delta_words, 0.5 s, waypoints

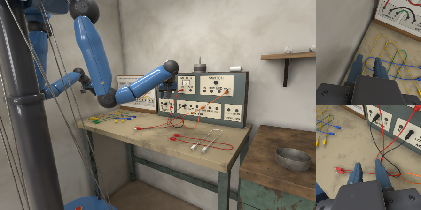R 32 169 998, -13 71 69, 98 0 19, 30. L -484 183 1350, 26 73 63, 92 0 -39, 26. Base. Camera 373, -1 22 98, 100 5 0

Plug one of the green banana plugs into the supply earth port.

R left 161 down 41 away 72 ccw 33 L right 0 B500500500
